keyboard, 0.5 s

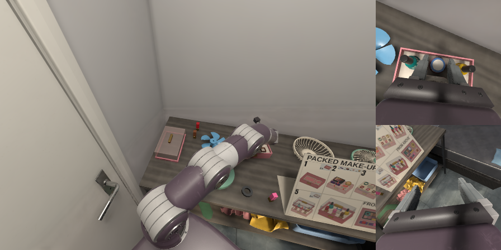R 497 547 -161, 68 65 35, 47 0 -88, 94. L 359 740 613, -1 78 63, 100 1 0, 47. Base. Head 42 46. Camera 809, 0 72 69, 100 0 0

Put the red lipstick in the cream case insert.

L> a35 r71 w11 e1 x10
